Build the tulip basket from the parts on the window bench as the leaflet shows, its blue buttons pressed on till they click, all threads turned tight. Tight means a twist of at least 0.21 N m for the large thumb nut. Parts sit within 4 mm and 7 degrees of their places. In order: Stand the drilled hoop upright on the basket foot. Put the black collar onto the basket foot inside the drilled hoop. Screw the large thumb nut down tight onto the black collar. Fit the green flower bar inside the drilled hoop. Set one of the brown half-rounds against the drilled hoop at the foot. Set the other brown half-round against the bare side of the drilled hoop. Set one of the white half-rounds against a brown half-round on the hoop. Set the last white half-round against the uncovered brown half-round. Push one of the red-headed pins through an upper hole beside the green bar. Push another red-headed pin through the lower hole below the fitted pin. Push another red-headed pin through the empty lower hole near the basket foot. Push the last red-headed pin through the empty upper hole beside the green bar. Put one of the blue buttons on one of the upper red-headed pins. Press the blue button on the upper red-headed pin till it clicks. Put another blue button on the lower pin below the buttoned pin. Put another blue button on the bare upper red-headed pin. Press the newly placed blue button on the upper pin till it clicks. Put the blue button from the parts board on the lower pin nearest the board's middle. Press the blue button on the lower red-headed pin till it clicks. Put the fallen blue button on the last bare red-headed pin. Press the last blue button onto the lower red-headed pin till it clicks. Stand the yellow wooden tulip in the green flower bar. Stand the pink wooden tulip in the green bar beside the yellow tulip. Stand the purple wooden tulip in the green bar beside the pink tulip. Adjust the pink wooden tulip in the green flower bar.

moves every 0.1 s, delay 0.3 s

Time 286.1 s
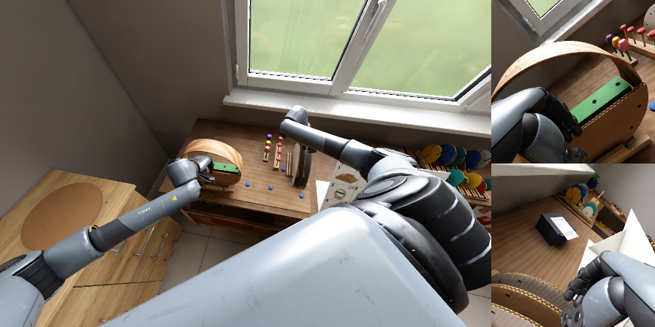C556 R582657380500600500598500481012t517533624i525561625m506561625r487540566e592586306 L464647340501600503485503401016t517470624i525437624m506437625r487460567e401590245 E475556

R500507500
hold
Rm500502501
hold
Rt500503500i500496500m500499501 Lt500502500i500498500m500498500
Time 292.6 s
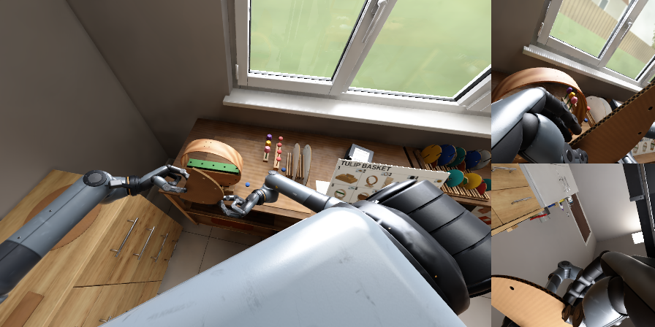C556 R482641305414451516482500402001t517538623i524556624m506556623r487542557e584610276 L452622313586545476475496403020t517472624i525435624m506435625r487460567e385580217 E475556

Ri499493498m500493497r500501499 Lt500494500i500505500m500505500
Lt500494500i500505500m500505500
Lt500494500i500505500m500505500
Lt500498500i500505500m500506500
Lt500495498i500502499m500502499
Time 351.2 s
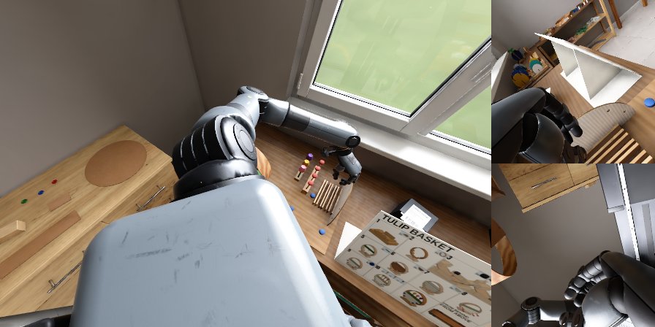C556 R546639259499448585400497497018t517530623i525564624m506564625r487540567e543612152 L611650332499600498424501565012t517467624i525438625m506439625r487459567e512573351 E571555

L504503497
hold
hold
hold
hold
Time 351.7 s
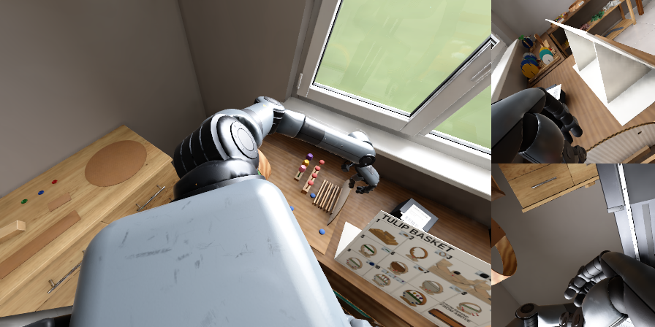C556 R546639259498448585400497497018t517530623i525564624m506564625r487540567e543612152 L621652326500600500419500558012t517467624i525438625m506439625r487459567e518576347 E571555

L499508500
L498516500
L498517500
L499514500
L500512499
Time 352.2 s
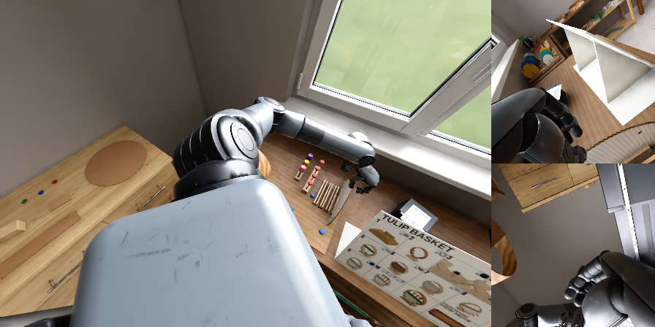C556 R546639259498448585400497497018t517530623i525564624m506564625r487540567e543612152 L621655326500600500419500558012t517467624i525438625m506439625r487459567e518578347 E571555

L500510500
L499506500
hold
L500500500
hold
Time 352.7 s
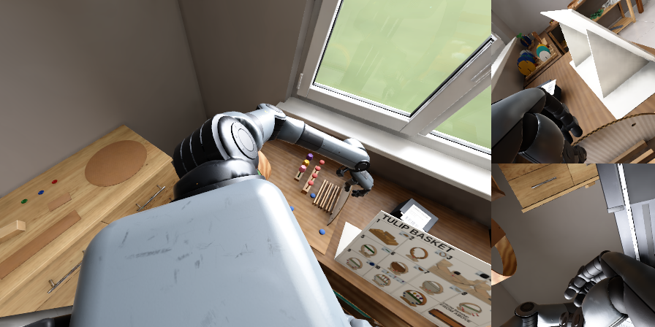C556 R546639259498448585400497497018t517530623i525564624m506564625r487540567e543612152 L620662326500600500419500558012t517467624i525438625m506439625r487459567e519581345 E571555

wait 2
Rt500499500i500501500m500501500 Lt500494500i499505500m500505500
hold
Lt500494500i499506500m500505500
Lt500494500i499506500m500505500
R503501500500501500500 L500492500t500498499i500502499m500501499
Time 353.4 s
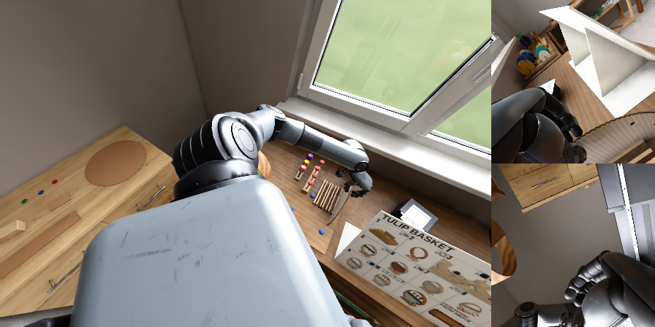C556 R546639259498448585400497497019t517529623i525564624m506565625r487540567e543612152 L620662326500600500419500558007t517465624i525441625m506442625r487459567e519581345 E571555

R507503501501503500500 L500479501t501492497i500503498m500503498r500500499
R512504501501504499500 L500468500499499500500t502486494i500505497m500505496r500500497e495482512
R515506501501505499500 L499462499497499501500t502483493i499507497m500507496e494481512
R518507502502507499500 L492463494491497504500t501485494m500507497r500500497e491485511
R520508503503508499500 L481468486484494508500i499509497r500500497
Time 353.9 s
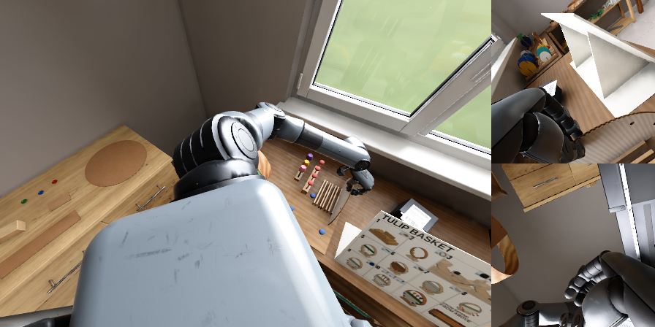C556 R548640260501447585400498499020t516529623i525565624m506565625r487540567e543612153 L620656326500600500419500558000t517461624i524444625m506444624r487459566e518576348 E571555

R523509503503509499500e497505513 L472473480479493511500r500500497
R524510502502509500500e493506516 L467473476476492512500t502486495r500500497
R524511502502509500500e495506516 L464472473475491512500
R523510502502509499500 L463470471475491512500i499508497r500499497
R521509501502508499500 L464472471475492512500
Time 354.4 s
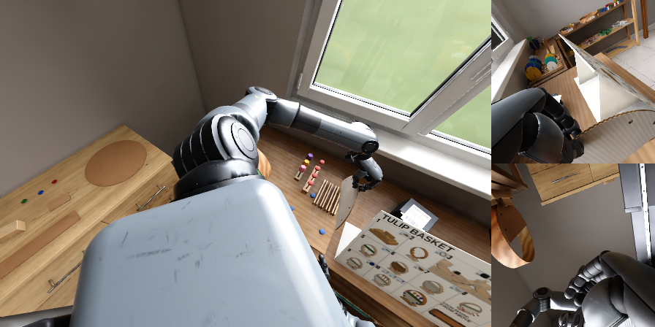C556 R559644261511443582401499513020t516529623i525565624m506565625r487540567e542614159 L611638319489596475413503550000t517460623i524444625m506445624r487459561e508570353 E571555

R518508501502507500500 L467475473476493512500
R515506502501505500500 L473480477479493511500r500499498
R512503504501504499500 L479485482483494509500
R508501503 L486491488488496505500
R504500501500501500500 L494496494
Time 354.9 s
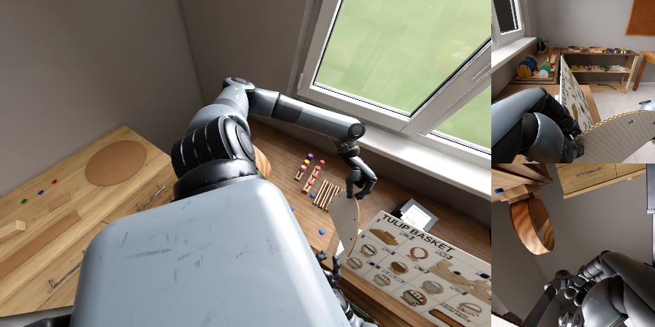C556 R571649261522440577404499527020t516529623i525565624m506565625r487540567e544616166 L591622302477572435406502535000t517460623i524445625m506445624r487458558e494566356 E571555

R501500500 L499499498498500501500
hold
L501500500
hold
hold
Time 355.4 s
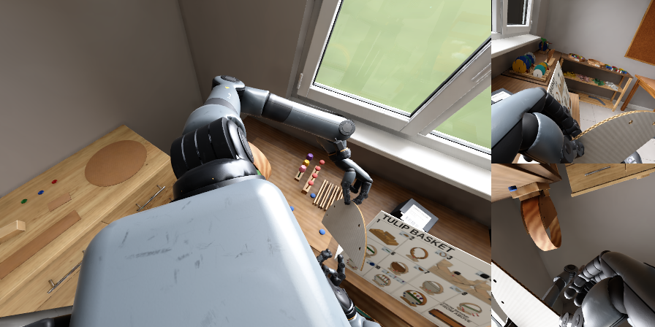C556 R574650262524439576405500530020t516529623i525565624m506565625r487540567e545616168 L586619298476560424405500530000t517460623i524445625m506445624r486458556e490566356 E571555

R500494509501500503500
R501488518503500505500e495503512
R502486521503500505500e493504515
R502488518502500504500e495503512
R503489515
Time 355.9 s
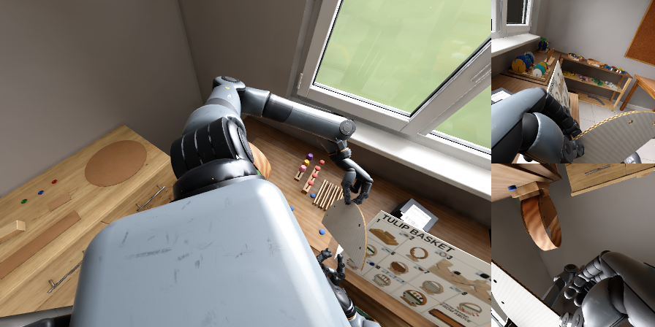C556 R574648265526439575405497530020t516529623i525565624m506565625r487540567e544617170 L586619298476560424405500530000t517460623i524445625m506445624r486458556e490566357 E571555

R504491511
R503495506
hold
hold
hold
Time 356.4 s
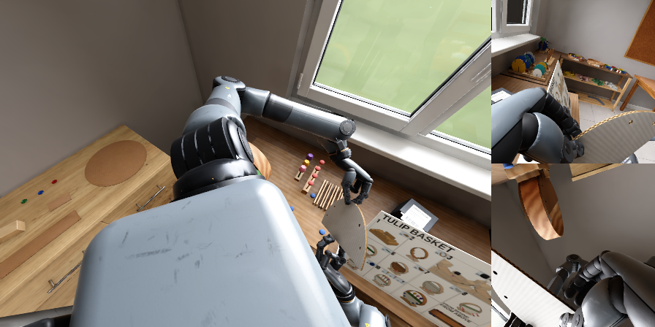C556 R576642273528438574405492530020t516529623i525565624m506565625r487540567e543617174 L586619298476560424405500530000t517460623i524445625m506445624r486458556e491566356 E571555

Rt500504500i500496500m500495500
hold
Rt500504500i500495500m500495500
Rt500504500i500495500m500495500
Ri500495500m500495500
Rt500504500i500495500m500495500
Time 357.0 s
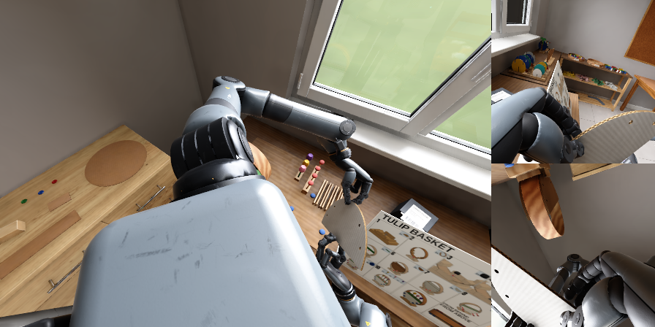C556 R576642273528438574405492530012t517532623i525561625m506560625r487540567e543617174 L586619298476560424405500530000t517460623i524445625m506445624r486458556e490566356 E571555

Rt500504500i500495500m500495500
Rt500504500i500495500m500495500
Rt501502499i500499499m500498499
Rt501508497i500497498m500497497r500500498
R500499500t502515494i500495497m500494496r500500497
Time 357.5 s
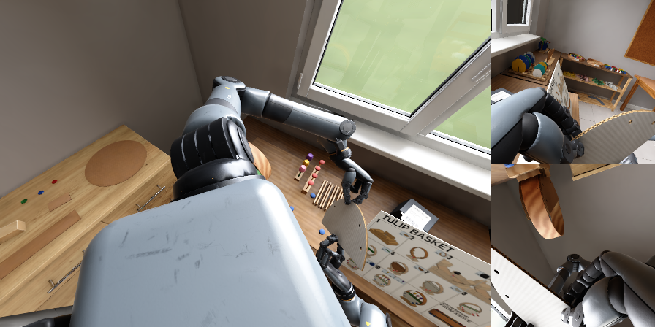C556 R576642273528439574405492530001t516536624i524554625m506554625r487540567e543617174 L586619298476560424405500530000t517460623i524445625m506445624r486458556e490566356 E571555

Ri499494497r500500497
Rt502514495i499493497m500493496r500500497
Rr500500497
Rr500500497
Rm500493497r500500497
hold
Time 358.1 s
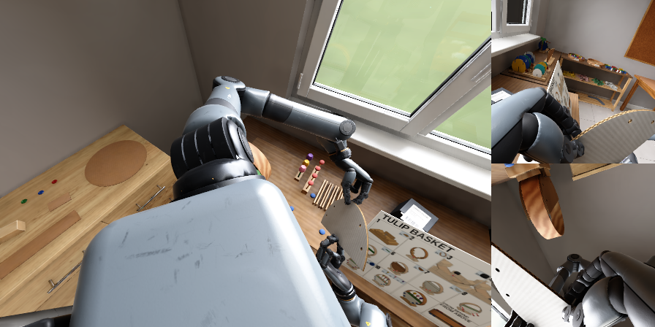C556 R576642273528438574405492530000t517538623i524554624m506554624r487540563e543617174 L586619298476560424405500530000t517460623i524444625m506446624r486458556e490566356 E571555

Rr500501497 Lt501493498i500504499m500503499
Lt501500500i500501500m500501500
Lt500501500i500499500m500499500
Rr500501499 Lt500501500i500499500m500498500
Lt500501500i500498500m500497500
Lt500502500i500497500m500497500
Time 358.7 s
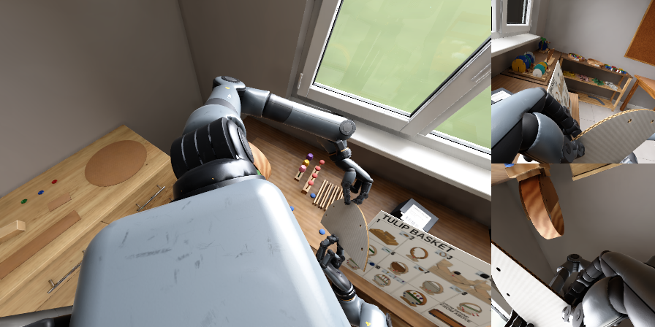C556 R576642273528438574405492530000t517538623i524554624m506553624r487541558e543617174 L586619298476560424405500530001t517462624i524444625m506445625r486458556e491566356 E571555

Lt500507500i501493500m500493500r500501504
Lr500502506
Lr500502507
Li500499500r500501505
Lt499501500r500500504
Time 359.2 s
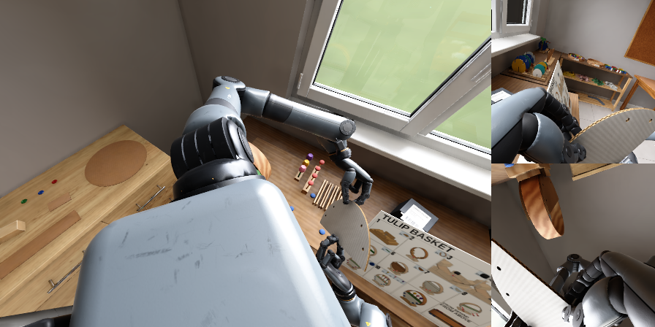C556 R576642273528439574405492530000t517538623i524554624m506553624r487542557e543617174 L586619298476560424405500530014t517468624i525437625m506438624r487459560e491566356 E571555

hold
L501497503
L503492510t500501500r500500501
L504487515e501489503
L504485516501499500500e500488503
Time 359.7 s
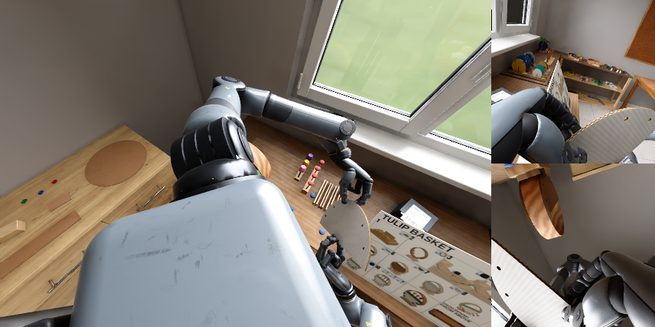C556 R576642273528439574405492530000t517538623i524554624m506553624r487542557e543617174 L586618298476560424405500530017t517470624i525436625m506436624r487460566e491566356 E571555

L502485512502497499500
L498486505502495499500
L496489500502496499500
hold
hold
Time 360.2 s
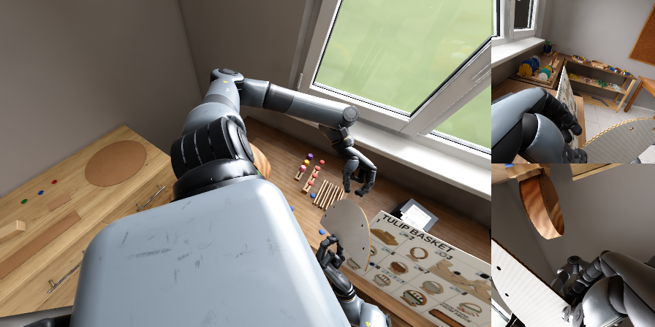C556 R576642273528439574405492530000t517538623i524554624m506553624r487542557e543617174 L588611304480562424403500526018t517471624i525436625m506436624r487460567e488560358 E571555

L501500500
hold
hold
hold
L499499499
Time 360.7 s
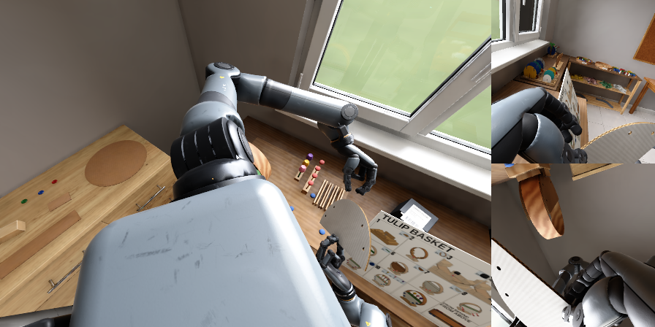C556 R576642273528439574405492530000t517538623i524554624m506553624r487542557e543617174 L587610304481563425403500525018t517471624i525436625m506436624r487460567e487558358 E571555

hold
hold
B499500500
B491500503
B477500507
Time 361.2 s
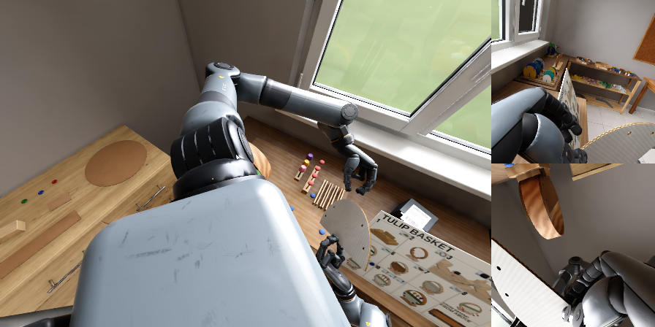C556 R576642273528439574405492530000t517538623i524554624m506553624r487542557e543617174 L587609304481563425403501525018t517471624i525436625m506436624r487460567e487558358 E571555

B462500513
B451499518
B446499520
R497499499500500500500 B447499518
Rt501513495i499493498r500501499 B454499514
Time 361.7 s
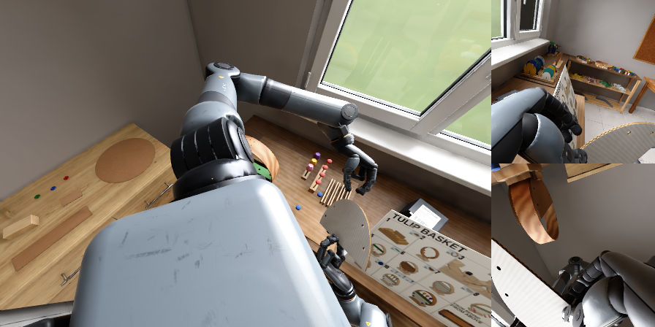C556 R576642273528439574405492530000t517538623i524554624m506553624r487542557e542617174 L587610304481563425403500525018t517471624i525436625m506436624r487460567e486558358 E571555

B467500510
B483500504
B496500503
B501500510
L503502501 B501500520
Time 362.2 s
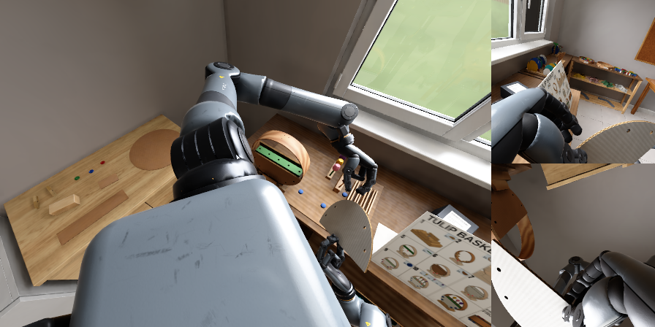C556 R577642273528438574405492530000t517538623i524554625m506553624r486543556e545617175 L588609304482563425403501525018t517471624i525436625m506436624r487460567e489558359 E571555

R499499501 B500500531
B500500541
L496499501 B499500549
R499500501 B499500556
B500500562
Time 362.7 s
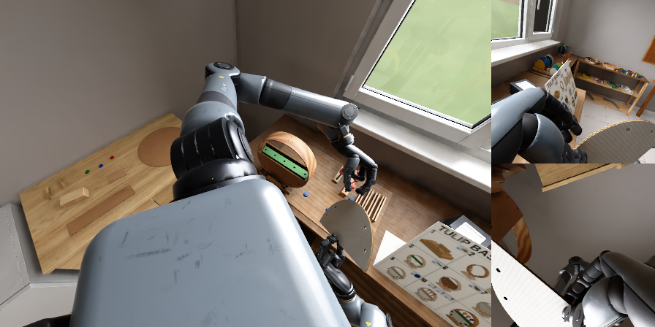C556 R576642273528439574405492530000t517538623i524554625m506553624r486543556e543617174 L587609304481563425403500525018t517471624i525436625m506436624r487460567e487558358 E571555

B501500569
B500500574
B500500577
L498499500 B500500579
B500500581
